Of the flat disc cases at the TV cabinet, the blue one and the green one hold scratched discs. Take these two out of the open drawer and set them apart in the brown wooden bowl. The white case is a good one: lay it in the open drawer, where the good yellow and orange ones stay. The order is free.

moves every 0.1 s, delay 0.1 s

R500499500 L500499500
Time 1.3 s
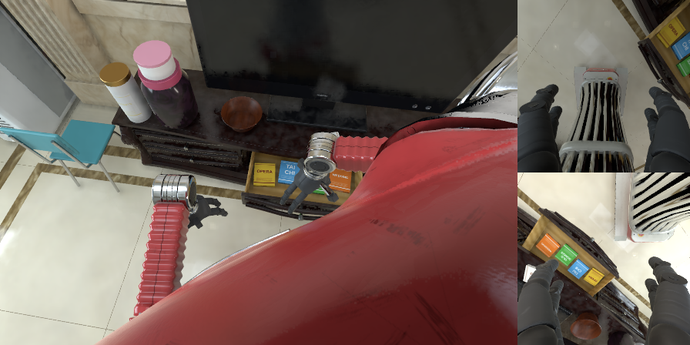C564 R536683324500600500420500440126t518426647i518574647m482574647r482426647e608591301 L458680299500600500580500560126t518574647i518426647m482426647r482574647e456619216 E463563

R504499506500503500500t500504500i500496500m500496500r500504500
R510499515500507500500t500505500i500495500m500495500r500505500
R518499526501511500500
R523499535501515500500t500504500i500496500m500496500r500504500
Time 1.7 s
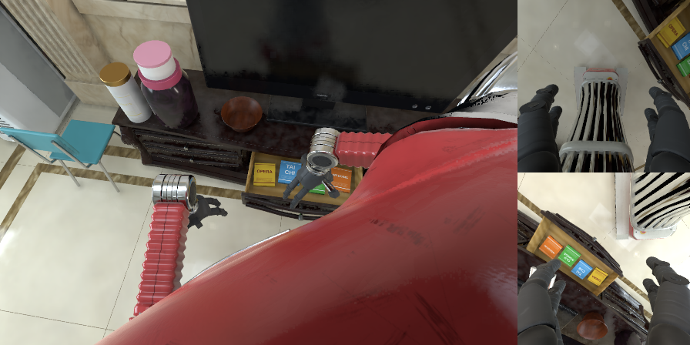C564 R540683331500600501415500448122t518431647i518569647m482569647r482431647e609589302 L458680299500600500580500560126t518574647i518426647m482426647r482574647e456619217 E463563

R526499540501517500500t500503500i500496500m500496500r500504500
R527499542502518501500t500503500
R528498542502518501500i500500499m500500499r500500499
R528498541501518500500t500506502i500489502m500489502r500511502e499498504
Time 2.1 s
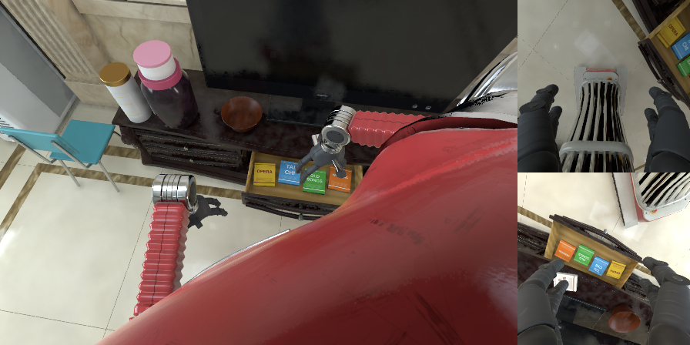C564 R552684349500600502404500472115t518435647i518565647m482565647r482435647e611585305 L458680299500600500580500560126t518574647i518426647m482426647r482574647e456619216 E463563

R528499543501519500500t500499500i500499500m500499500r500501500
R527499542501519500500t500502500i500496501m500496501r500504501
R527499541502518500500t500498499i500504499m500504499r500496499
R526498540502517500500t500500499
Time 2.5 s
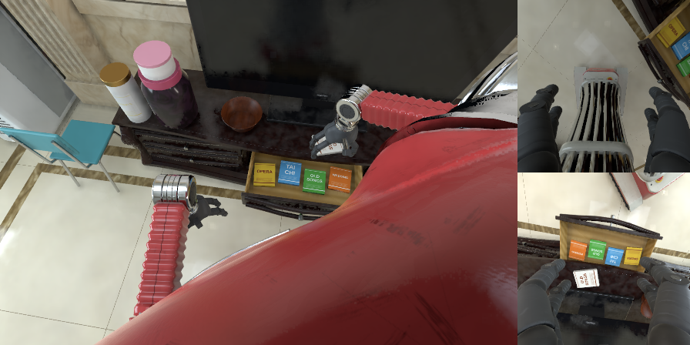C564 R564684368500600504400500500109t518437647i518561648m482561648r482439648e609586308 L458680299500600500580500560126t518574647i518426647m482426647r482574647e456619216 E463563

R521499532501514500500i500503499m500503499r500497499
R515499523501510500500
R509499513501506500500
hold
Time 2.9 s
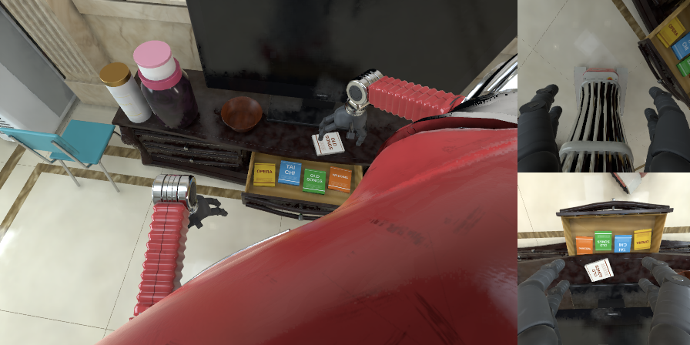C564 R571684378500600505401500516112t518436646i518564647m482564647r482436647e606587311 L458680299500600500580500560126t518574647i518426647m482426647r482574647e456619216 E463563

hold
R500499500
hold
hold
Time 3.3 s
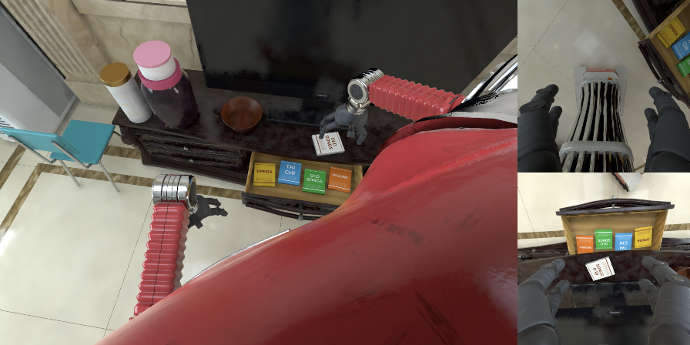C564 R571684379500600505401500516112t518436646i518564647m482564647r482436647e606587311 L458680299500600500580500560126t518574647i518426647m482426647r482574647e456619216 E463563

R500500499 L500501499
R500504499e500505500 L500504499e500506500
R500508500e501509501 L500507500e500510500
R500510500e501511502 L500510500e500514500
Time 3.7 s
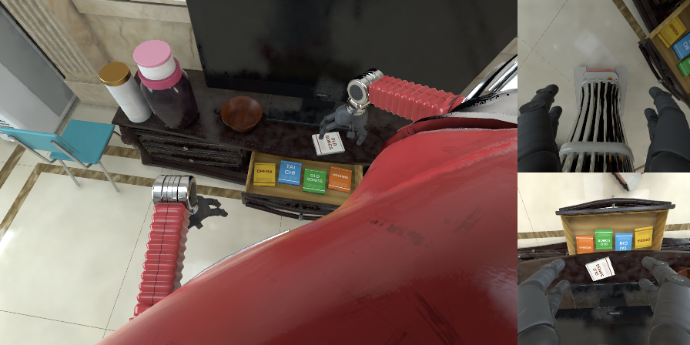C564 R571684378501600505401500516112t518436646i518564647m482564647r482436647e606587312 L458680298500600500580500560126t518574647i518426647m482426647r482574647e456619216 E463563

R500512500e501513502 L501513500e500515500
R500517499e500516501 L501517499e500518500
R500519500e500519501 L500519500e500520500
R501522500e499521502 L500522500e500522500
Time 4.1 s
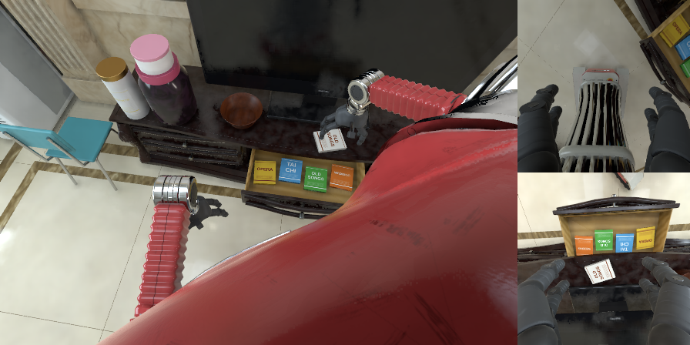C564 R571684378501600505401500516112t518436646i518564647m482564647r482436647e606586312 L459680298500600500580500560126t518574647i518426647m482426647r482574647e457619216 E463563

R500524500e498522502 L500524500e500521500
R500523499e498522501 L500524499e500521500
R500522499e499521501 L500522499e500521500
R501520500e500520502 L500519500e500521500
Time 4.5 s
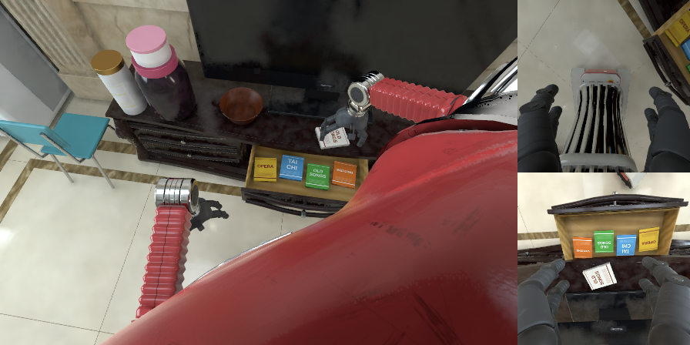C564 R572685377501600505401500516112t518436646i518564647m482564647r482436647e606586312 L459682297500600500580500560126t518574647i518426647m482426647r482574647e457619215 E463563

R500518500e500519502 L500518500e500521500
R500519499e500519501 L501519500e500521500
R500520499500500499500e500520501 L501520500e500521500
R500519500e500519502 L500519500e500521500
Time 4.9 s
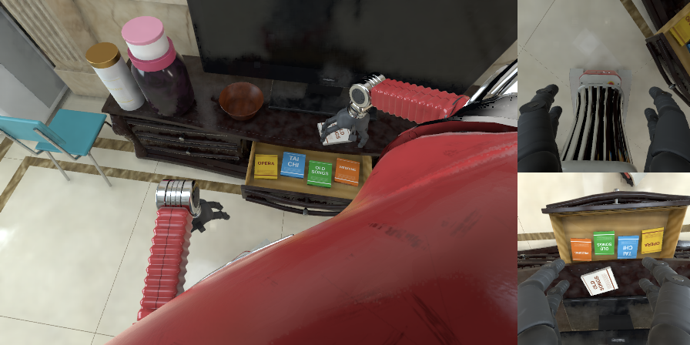C564 R573685376501600505401500516112t518436646i518564647m482564647r482436647e607586311 L460682296500600500580500560126t518574647i518426647m482426647r482574647e458620214 E463563

R500519500e500519502 L500519500e500521500
R501518500e501519501 L500519499e499521500
R501520499e500520501 L500520499e499521500
R500520499e500520501 L500520499e500521500
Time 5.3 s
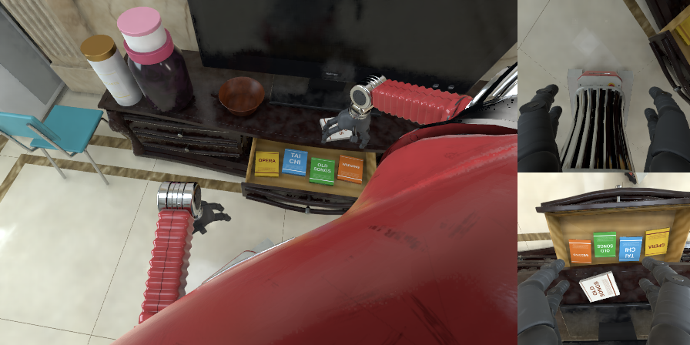C564 R574685375501600505401501516112t518436646i518564647m482564647r482436647e608585311 L461682295500600500580500560126t518574647i518426647m482426647r482574647e458620213 E463563

R500519500e500519502 L500519500e500521501
R501518500e501518502 L500519500e500521501
R500519500e501518502 L500518500e500521501
R500519500e501518502 L500518500500500500500e500521500
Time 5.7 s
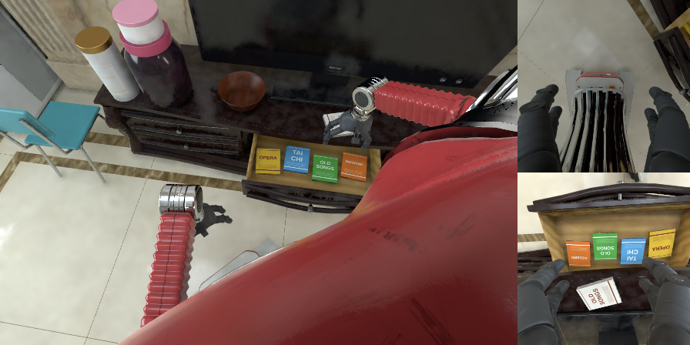C564 R575685374502600505401501516112t518436646i518564647m482564647r482436647e609584310 L462682294500600500580500560126t518574647i518426647m482426647r482574647e460620212 E463563

R500520499e500520501 L500520499e500521500
R501521499e500520501 L500521499e499521500
R500518500e500518502 L500519500e499520501
R500518500e500518502 L501519500e500520501
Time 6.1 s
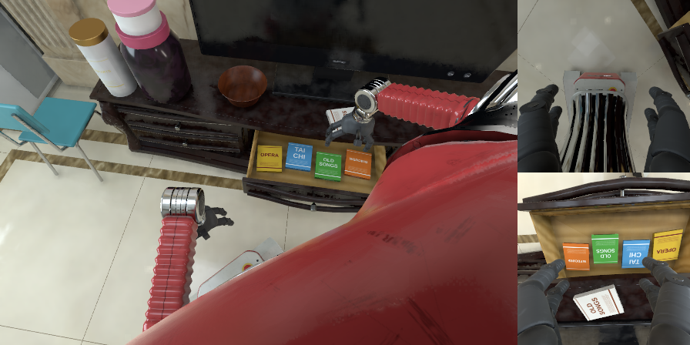C564 R576685372501600505401501516112t518436646i518564647m482564647r482436647e611583309 L463682292500600500580500560126t518574647i518426647m482426647r482574647e461620210 E463563

R500519500e500518502 L501519499e500521500
R501518500e501518502 L500518499e500521500
R500519499e500518502 L500519499e500521500
R500520499e500518502 L500519500e500521501
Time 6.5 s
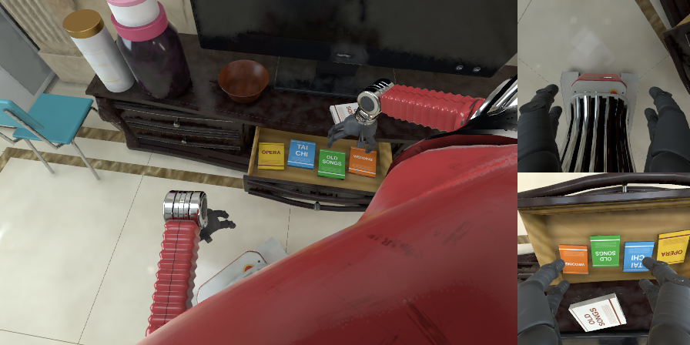C564 R578685370502600505401501516112t518436646i518564647m482564647r482436647e613582308 L465682290500600500580500560126t518574647i518426647m482426647r482574647e462620208 E463563

R500520500e500519502 L500520500e499521501
R500518500e500517502 L500518500e499521501
R500519499e500518503 L500519499e500521500
R500518500e500517503 L500519500e500521500
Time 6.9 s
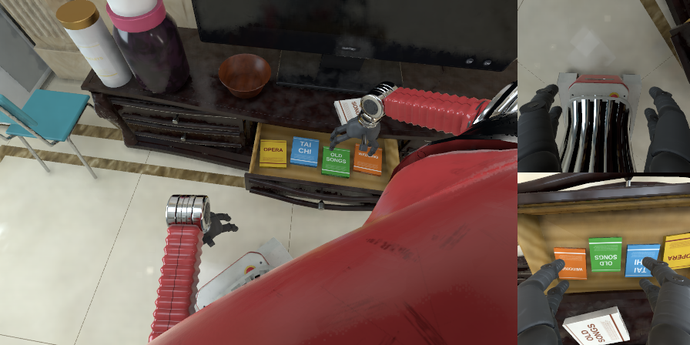C564 R579685367502600505401501516112t518436646i518564647m482564647r482436647e615580306 L467681287500600500580500560126t518574647i518426647m482426647r482574647e464620205 E463563

R500519500e500518503 L500519500e499521501
R501520500e500518503 L500520500e499521501
R500518500e500517503 L500518500e500520500
R500518500e500517503 L500518499e500520500
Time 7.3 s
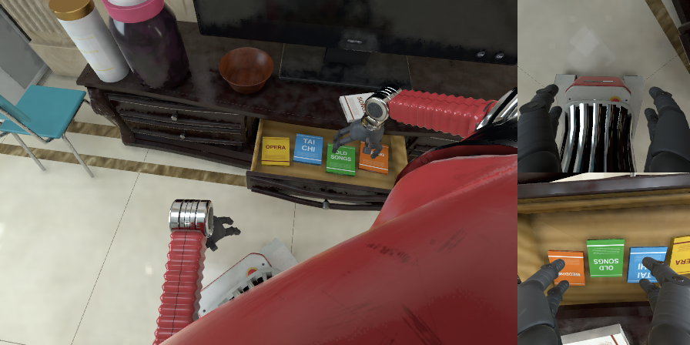C564 R581685365502600505401501516112t518436646i518564647m482564647r482436647e617579305 L469681285500600500580500560126t518574647i518426647m482426647r482574647e465620203 E463563

R500518500e500517503 L500518499e500521500
R500519500e500517503 L500519500e499521501
R500520499e500517504 L501520500e499521501
R500518500e500516504 L500519500e500520501
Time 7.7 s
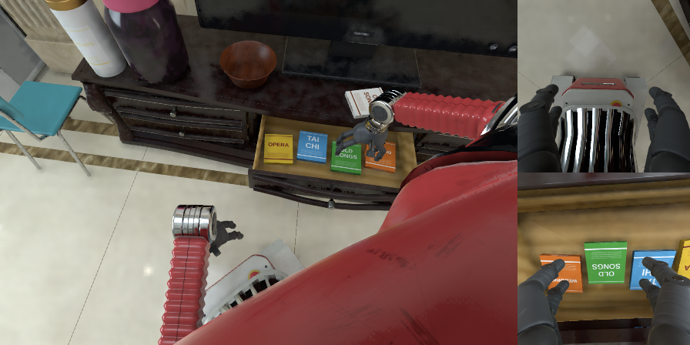C564 R584684362501600505401501516112t518436646i518564647m482564647r482436647e619577303 L471681282500600500580500560126t518574647i518426647m482426647r482574647e467620200 E463563

R500516500e500515504 L500517500e500520501
R500514500e502512505 L500514501e499520501
R500512500e502510505 L500511501e499519501
R500508501e501507504 L499507500e499513500
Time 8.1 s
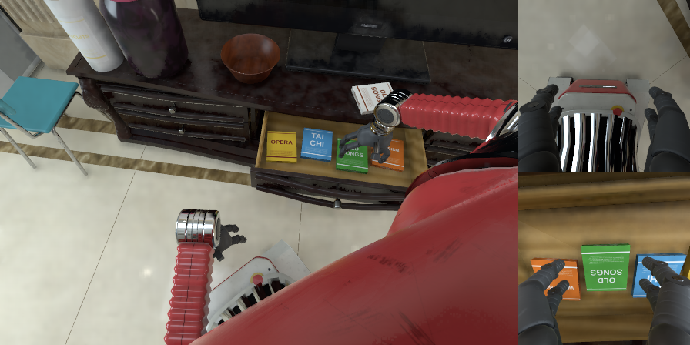C564 R586682359502600505401501516112t518436646i518564647m482564647r482436647e622573302 L473679279500600500580500560126t518574647i518426647m482426647r482574647e470620197 E463563

R500504501e500503503 L500504500e500507500
R500501500 L500502500
R499500500500500501500 L500500500
hold
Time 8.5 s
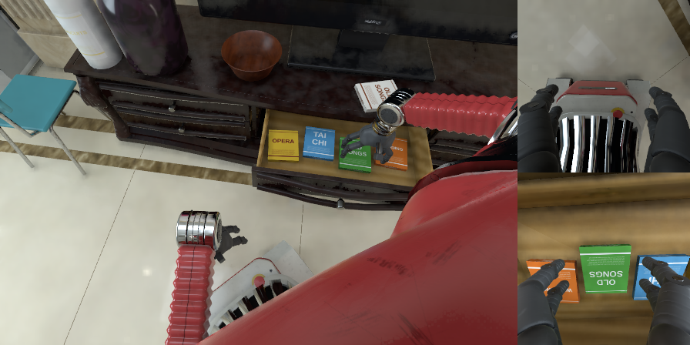C564 R586681359501600505401500516112t518436646i518564647m482564647r482436647e623572303 L473678279500600500580500560126t518574647i518426647m482426647r482574647e470620197 E463563

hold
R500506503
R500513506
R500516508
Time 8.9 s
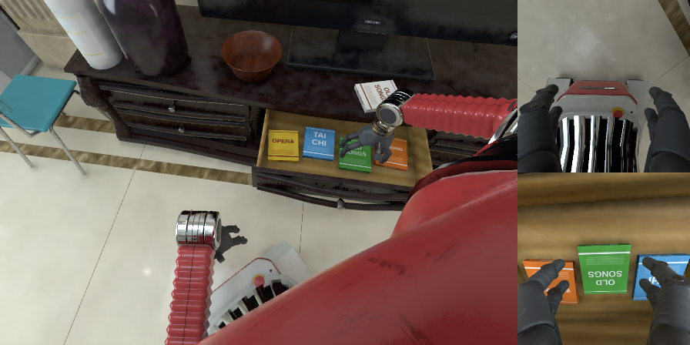C564 R586685360501600505401500516112t518436646i518564647m482564647r482436647e621575303 L473678278500600500580500560126t518574647i518426647m482426647r482574647e470620197 E463563

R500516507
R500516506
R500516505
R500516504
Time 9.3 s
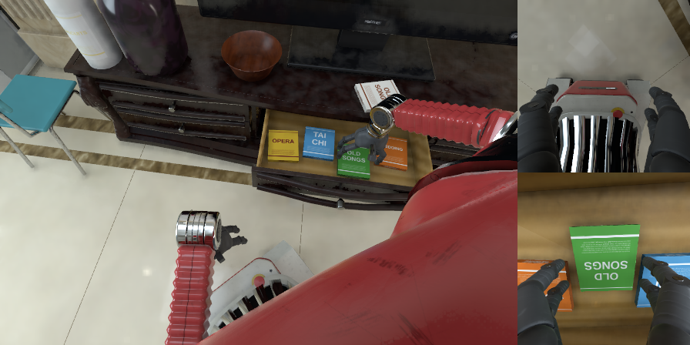C564 R586692363500600505401500516112t518436646i518564647m482564647r482436647e615582303 L473678278500600500580500560126t518574647i518426647m482426647r482574647e470620196 E463563

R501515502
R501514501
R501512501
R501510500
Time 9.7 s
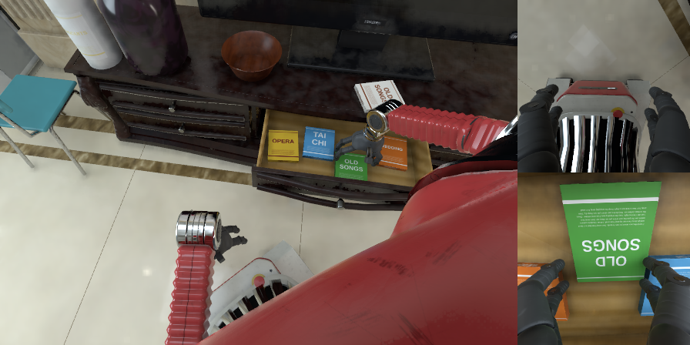C564 R586697365499600505401498516114t518436646i518566645m482565646r482436647e612586303 L473678279500600500580500560126t518574647i518426647m482426647r482574647e470620197 E463563

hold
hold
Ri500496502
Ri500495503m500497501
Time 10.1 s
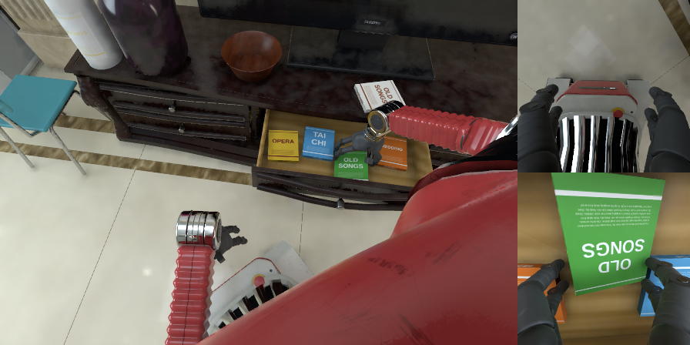C564 R585697365497600506401496515117t518436646i518568645m482567646r482436647e612586303 L473678279500600500580500560126t518574647i518426647m482426647r482574647e470620197 E463563

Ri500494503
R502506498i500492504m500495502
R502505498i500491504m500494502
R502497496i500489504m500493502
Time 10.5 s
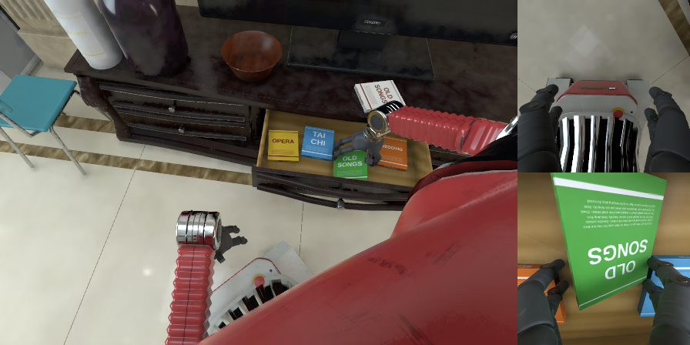C564 R585697365497600506401496516118t518436646i518570645m482569645r482436647e612586303 L473678279500600500580500560126t518574647i518426647m482426647r482574647e470620197 E463563

R503488494i500488504m500492503
R500480489i500489503m500493502
R496475485500499497500i500497500m500499500
R493480477i500503498m500503499
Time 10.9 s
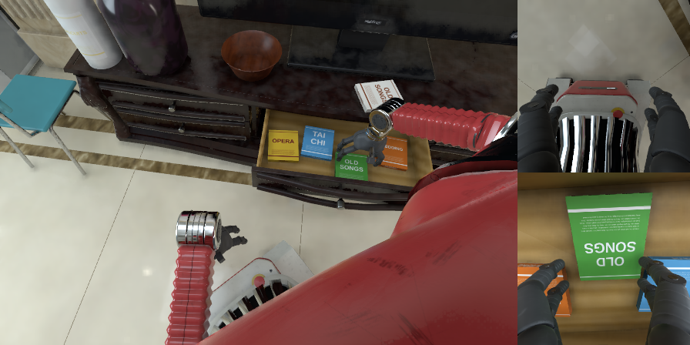C564 R585690360501600505401500516106t518436646i518558649m482561648r482436647e618580302 L473678278500600500580500560126t518574647i518426647m482426647r482574647e470620197 E463563

R491488471500498499500i500506498
R492493475
R495496483
R498498491
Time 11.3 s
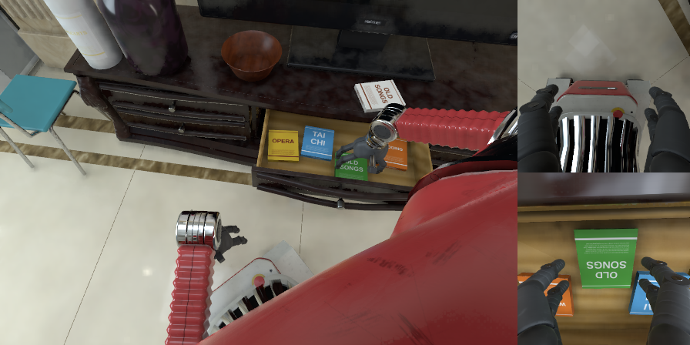C564 R582687350501600506401501514112t518436646i518564647m482564647r482436647e622575299 L473678278500600500580500560126t518574647i518426647m482426647r482574647e470620197 E463563

hold
hold
R500499500
hold
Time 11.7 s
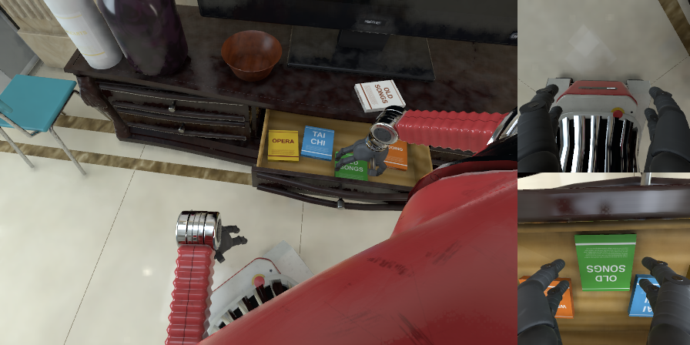C564 R582687349501600505401501514112t518436646i518564647m482564647r482436647e623575299 L473678278500600500580500560126t518574647i518426647m482426647r482574647e470620197 E463563

R500498500500499500500
hold
hold
R500499499
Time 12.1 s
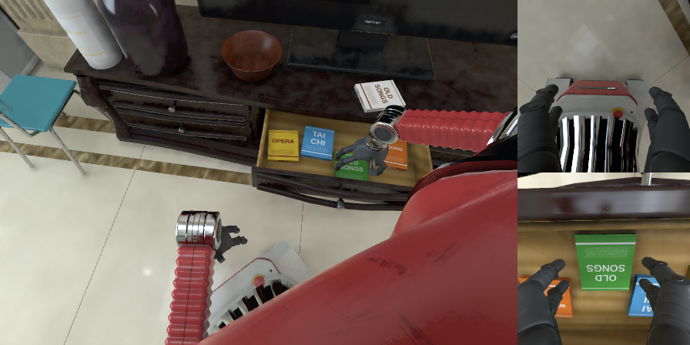C564 R582686349501600505401501513112t518436646i518564647m482564647r482436647e623575299 L473678278500600500580500560126t518574647i518426647m482426647r482574647e470620197 E463563

hold
hold
R500504501
R500509503500501501500
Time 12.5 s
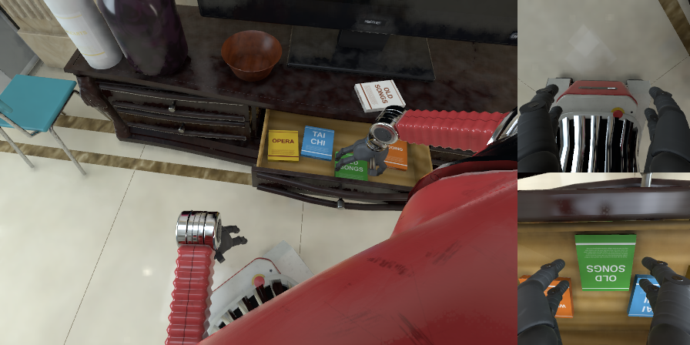C564 R581687350501600505401501513112t518436646i518564647m482564647r482436647e622575299 L473678278500600500580500560126t518574647i518426647m482426647r482574647e470620197 E463563

R500511504
R499510504500501500500
R499510503
R500511502
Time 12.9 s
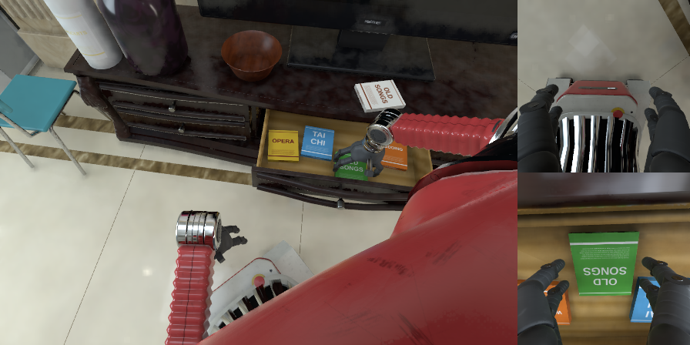C564 R581692351501600505401500515112t518436646i518564647m482564647r482436647e619580299 L473678278500600500580500560126t518574647i518426647m482426647r482574647e470620196 E463563

R500511502
R500510502
R500510501
R500509501
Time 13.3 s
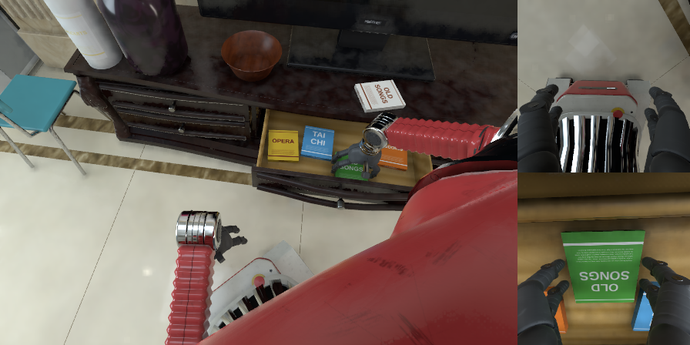C564 R581698352501600505401500515112t518436646i518564647m482564647r482436647e616584298 L473678278500600500580500560126t518574647i518426647m482426647r482574647e470620196 E463563

R500505501
hold
hold
Rt500504500i500499500m500499500r500501500
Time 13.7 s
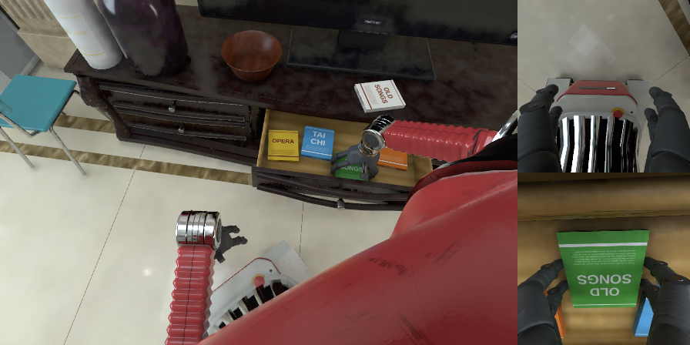C564 R581699352501600505401500515112t518436646i518564647m482564647r482436647e615586298 L473678278500600500580500560126t518574647i518426647m482426647r482574647e470620197 E463563

Rt500507500i500496500m500496500r500505500
Rt500506500
Rt500499500i500496500m500499500r500505500
Rt500501501i500495501m500495501r500504501
Rt500509502i500484502m500483502r500515502
Rt500518502i500472502m500472502r500528502
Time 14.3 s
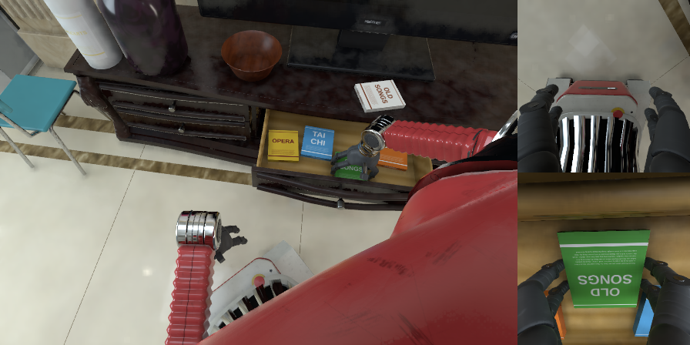C564 R581699352501600505401500515108t518439647i518562647m482562647r482439647e615586298 L473678278500600500580500560126t518574647i518426647m482426647r482574647e470620197 E463563

Rt500521501i500468501m500469501r500532500
hold
Rm500470501
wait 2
R500488497
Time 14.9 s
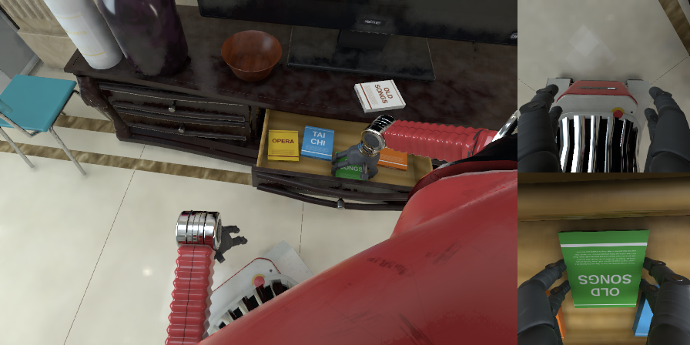C564 R581699352501600505401500515102t518442647i518560647m482560647r482442647e615585298 L473678278500600500580500560126t518574647i518426647m482426647r482574647e470620197 E463563

R500476493
R499465493
R498459493
R496453496e518463507
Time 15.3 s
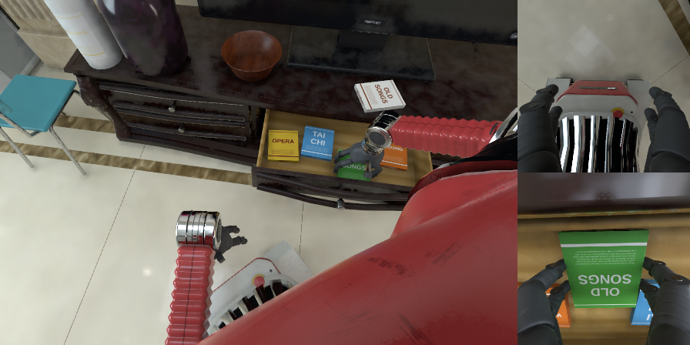C564 R581688350501600506401500515102t518442647i518560647m482560647r482442647e623574299 L473678278500600500580500560126t518574647i518426647m482426647r482574647e470620197 E463563

R493449498
R489449500
R487450501e508463513
R484448502e506470508
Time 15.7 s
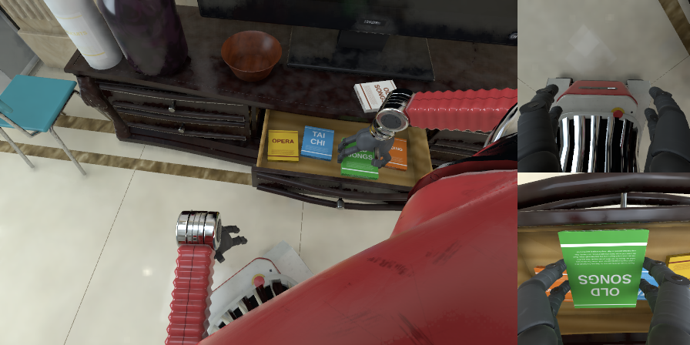C564 R577667349501600506401500515102t518442647i518560647m482560647r482442647e628557304 L473678278500600500580500560126t518574647i518426647m482426647r482574647e470620197 E463563

R483449504
R480453510500499500500
R476459517502498500500
R470468525505496501500
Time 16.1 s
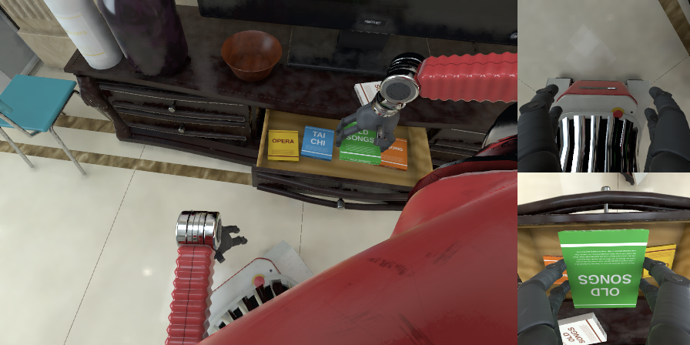C564 R569646352501600506401500513102t518442647i518560647m482560647r482442647e629550307 L473678278500600500580500560126t518574647i518426647m482426647r482574647e470620197 E463563

R467476531507494501500
R470485532507495500500
R472488532506495500500e461448550 L500499500
R472490532506494501500
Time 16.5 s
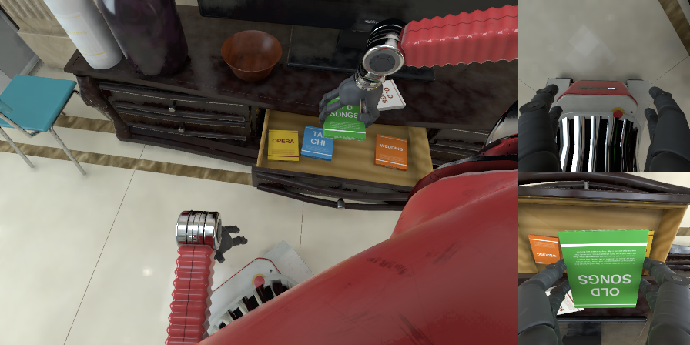C564 R556637365500599516400499506102t518442647i518560647m482560647r482442647e616532328 L473678278500600500580500560126t518574647i518426647m482426647r482574647e470620196 E463563

R469492533506494502500
R465489538508494502500
R465489537508493501500
R466490536508493501500
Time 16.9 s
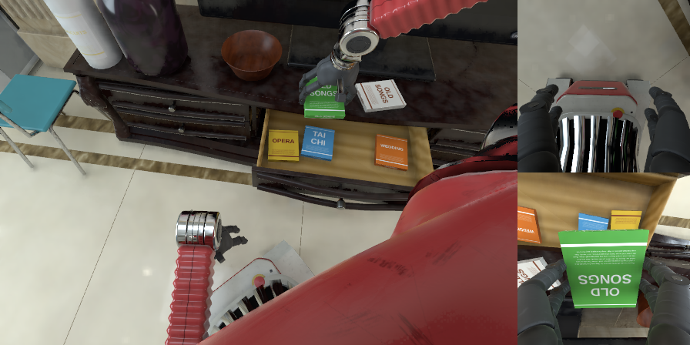C564 R541633380496597525400497497102t518442647i518560647m482560647r482442647e597521341 L474677278500600500580500560126t518574647i518426647m482426647r482574647e470620196 E463563

R465490537508493501500
R465490537508494501500
R466491537507494501500
R466493538508493501500
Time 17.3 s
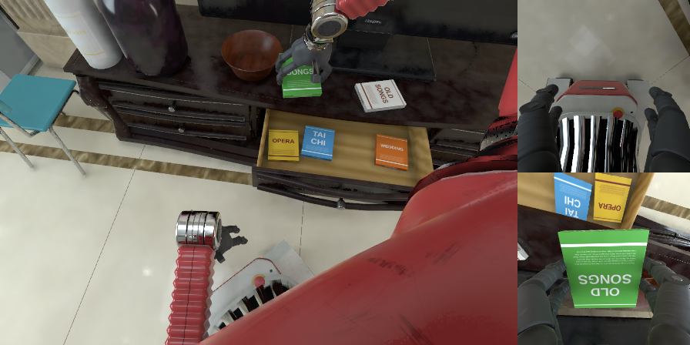C564 R526630397492593535401497487102t518442647i518560647m482560647r482442647e581518348 L473677278500600500580500560126t518574647i518426647m482426647r482574647e470620196 E463563

R466494538508493501500
R466495537508493501500
R466496537508494501500e467512508
R468497536508494501500
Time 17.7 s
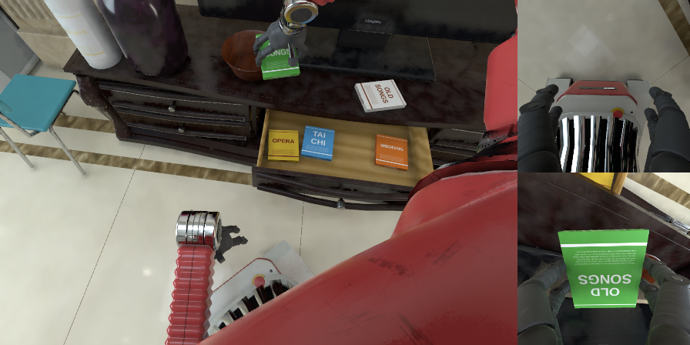C564 R510628414487589544403498476102t518442647i518560647m482560647r482442647e565520352 L473677278500600500580500560126t518574647i518426647m482426647r482574647e470620196 E463563

R468498536508494501500
R473498530506495501500
R482498521505496501500e484515502
R490497513e492511501
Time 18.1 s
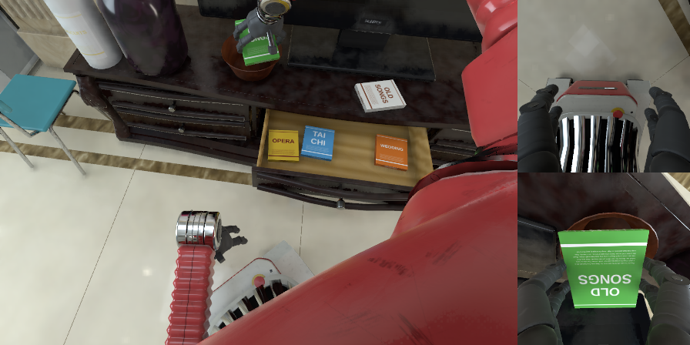C564 R497628428482584551405499468102t518442647i518560647m482560647r482442647e553527354 L474678278500600500580500560126t518574647i518426647m482426647r482574647e470619196 E463563

R496497505502499500500e498505500
R499498501e500502500
R502498500
hold
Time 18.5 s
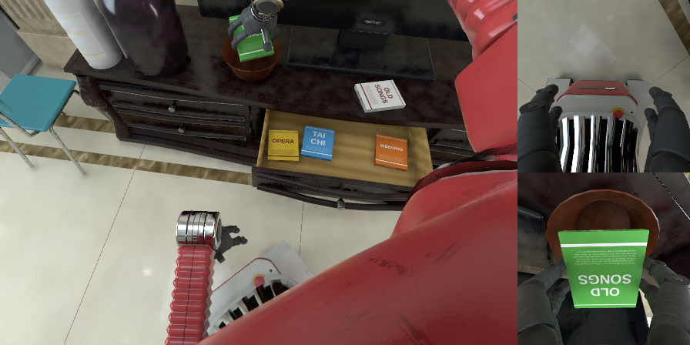C564 R495628430482583553406500467102t518442647i518560647m482560647r482442647e552528354 L473678278500600500580500560126t518574647i518426647m482426647r482574647e470620196 E463563

hold
hold
hold
hold
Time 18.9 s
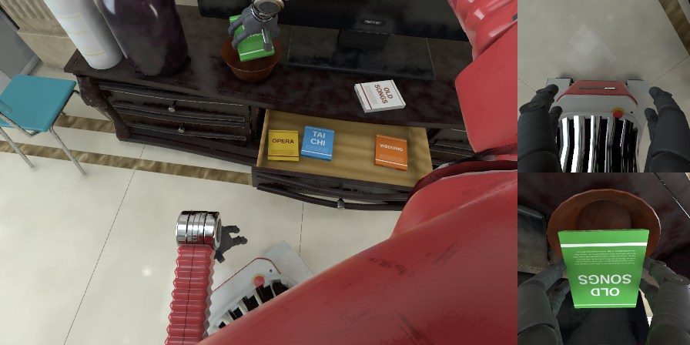C564 R495628430481583553406500467102t518442647i518560647m482560647r482442647e553528354 L473678278500600500580500560126t518574647i518426647m482426647r482574647e470620196 E463563

R501496500 L500498500
Re503499501 L500497500e500506500
R500496499e505501502 Le501511500
Re507504503 Le501515500
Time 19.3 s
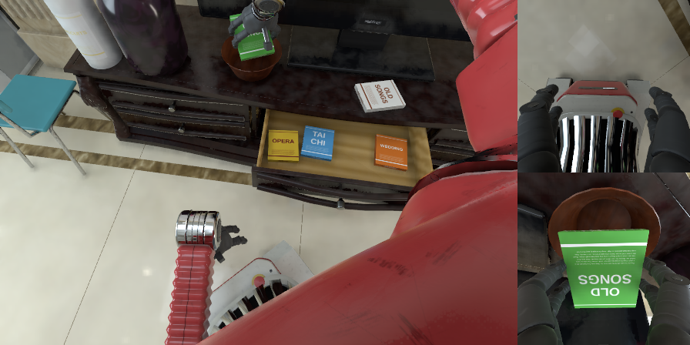C564 R496626430481583553406500467102t518442647i518560647m482560647r482442647e554527354 L474676278500600500580500560126t518574647i518426647m482426647r482574647e471620196 E463563

R500497500e507504503 L500498500e501515501
Re506505503 L500499500e501514501
R500499500e504504502 L500500500e501510501
Le500505500
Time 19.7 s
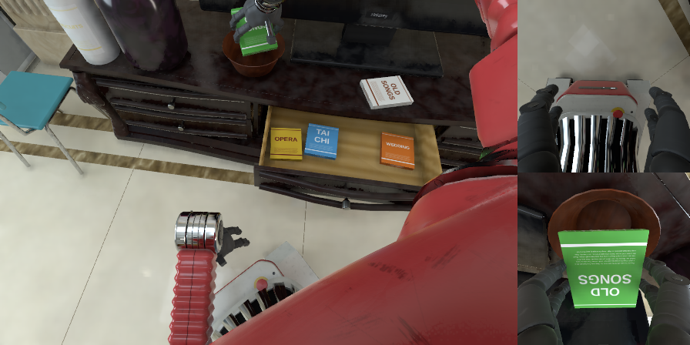C564 R498620427482583553406500467102t518442647i518560647m482560647r482442647e559522352 L476670275500600500580500560126t518574647i518426647m482426647r482574647e473619194 E463563

R501498499
hold
hold
hold
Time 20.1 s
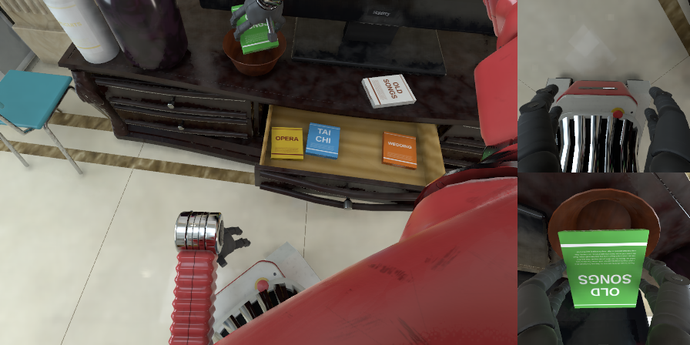C564 R498619427481583553406500467102t518442647i518560647m482560647r482442647e559521352 L476669275500600500580500560126t518574647i518426647m482426647r482574647e473619194 E463563

hold
E498488
E494462
E490432
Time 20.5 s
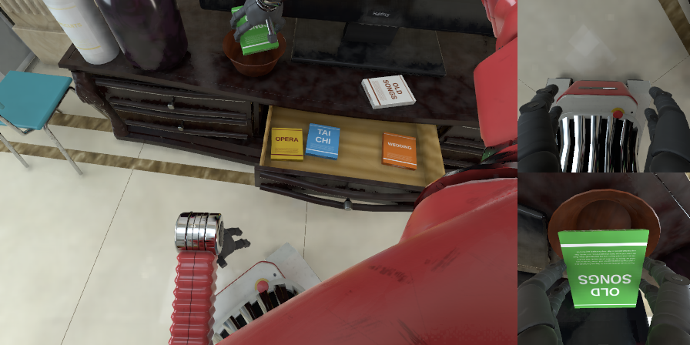C563 R498619427481583553406500467102t518442647i518560647m482560647r482442647e559522352 L476669275500600500580500560126t518574647i518426647m482426647r482574647e473619193 E463563

E488414
E489418
E492444
hold
